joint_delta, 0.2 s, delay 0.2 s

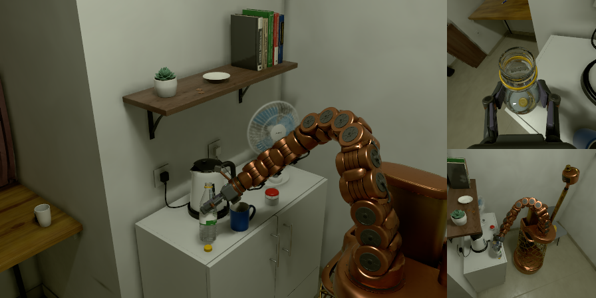R joints 84 10 25 29 48 5 77, 175 -596 162, 62 -54 -57, -77 -56 -31, 59. Torso joints 578. Camera 1157 373 1042, -68 -60 -42, -66 75 -2

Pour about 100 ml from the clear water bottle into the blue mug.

R622504501523521523557488
